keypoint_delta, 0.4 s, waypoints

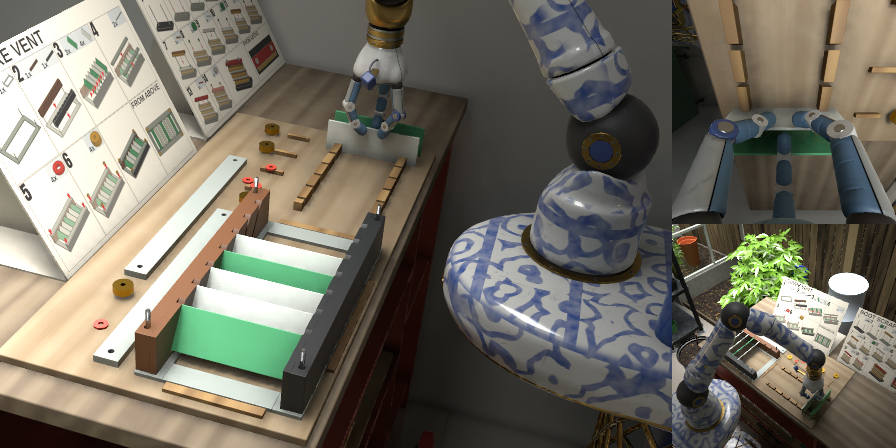R 123 635 1401, 0 100 0, -69 0 72, 23, tips 0 -19 147, 17 10 147, -17 10 147. Camera 707, 5 51 86, 100 -9 0

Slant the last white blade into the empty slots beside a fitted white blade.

R500512502500500500500500500t500499500i500500500m500500500
